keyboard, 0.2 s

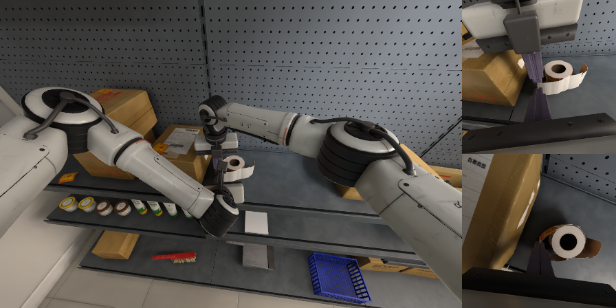R -47 433 394, -1 100 9, 99 0 10, 0. L -44 437 359, -8 57 81, 99 0 10, 0. Base. Head 5 41. Camera 1371, 0 66 75, 100 0 0

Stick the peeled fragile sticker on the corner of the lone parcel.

R> z16
